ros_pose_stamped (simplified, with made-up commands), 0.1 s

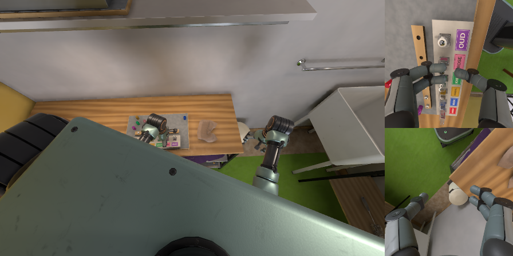R 451 -208 163, 0 1 -100, 32 95 1, 80, tips 0 -49 146, 12 48 146, -12 48 146. L 324 286 81, 3 1 -100, -91 -42 -3, 13, tips 0 18 129, 12 -12 126, -12 -12 125. Base. Head 22 64. Camera 105 21 866, 40 16 -90, 37 -93 0
right_pose: {position: {x: 0.4510, y: -0.2076, z: 0.1628}, orientation: {x: 0.161, y: 0.987, z: 0.003, w: 0.001}}
right_gripper: {position: 0.0800}
right_thumb: {thumb_x: 0.0000, thumb_y: -0.0490, thumb_z: 0.1456}
right_index: {index_x: 0.0115, index_y: 0.0480, index_z: 0.1464}
right_middle: {middle_x: -0.0115, middle_y: 0.0483, middle_z: 0.1464}
left_pose: {position: {x: 0.3244, y: 0.2863, z: 0.0809}, orientation: {x: -0.843, y: 0.538, z: -0.013, w: 0.012}}
left_gripper: {position: 0.0130}
left_thumb: {thumb_x: 0.0000, thumb_y: 0.0180, thumb_z: 0.1291}
left_index: {index_x: 0.0115, index_y: -0.0123, index_z: 0.1256}
left_middle: {middle_x: -0.0115, middle_y: -0.0119, middle_z: 0.1252}
base: {forward: 0.0000, left: 0.0000, turn_left: 0.000}
head: {pan: 0.382, tilt: 1.124}

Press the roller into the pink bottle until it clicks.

right_pose: {position: {x: 0.4522, y: -0.2068, z: 0.1632}, orientation: {x: 0.161, y: 0.987, z: 0.002, w: 0.000}}
right_gripper: {position: 0.0803}
right_thumb: {thumb_x: 0.0000, thumb_y: -0.0488, thumb_z: 0.1455}
right_index: {index_x: 0.0115, index_y: 0.0481, index_z: 0.1463}
right_middle: {middle_x: -0.0115, middle_y: 0.0485, middle_z: 0.1462}
left_pose: {position: {x: 0.3189, y: 0.2862, z: 0.0655}, orientation: {x: -0.843, y: 0.537, z: -0.003, w: 0.000}}
left_gripper: {position: 0.0256}
left_thumb: {thumb_x: 0.0000, thumb_y: 0.0181, thumb_z: 0.1291}
left_index: {index_x: 0.0115, index_y: -0.0243, index_z: 0.1371}
left_middle: {middle_x: -0.0115, middle_y: -0.0254, middle_z: 0.1377}
base: {forward: 0.0001, left: -0.0001, turn_left: -0.001}
head: {pan: 0.381, tilt: 1.124}
